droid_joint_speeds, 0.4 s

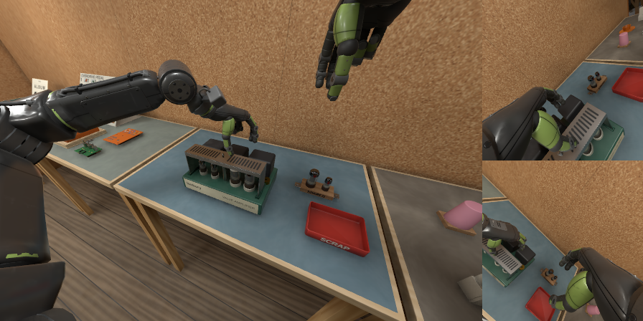R joints 141 21 -87 84 -78 99 -116, 420 -50 388, 0 0 -100, 100 0 0, 61, tips 15 9 124, 24 85 126, 6 85 125, -10 40 66, -21 39 60. L joints 118 51 -96 106 100 -56 26, 492 115 208, 5 -19 -98, -81 57 -15, 68, tips 15 -5 125, 24 -88 125, 6 -88 125, -10 -41 66, -22 -39 60. Torso joints 323. Camera 106 22 446, 78 19 -60, 24 -97 0

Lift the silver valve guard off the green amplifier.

[0.00, 0.00, 0.00, 0.00, 0.00, 0.00, 0.00, 0.37, 0.000, 0.000, 0.000, 0.000, 0.000, 0.000, 0.000, 0.000, 0.000, 0.000, 0.000, 0.000, 0.000, 0.000, 0.000, 0.29, -0.01, -0.23, 0.11, -0.29, -0.37, 0.67, 0.29, 0.000, 0.000, 0.000, 0.000, 0.000, 0.000, 0.000, 0.000, 0.000, 0.000, 0.000, 0.000, 0.000, 0.000, 0.000, 0.001]
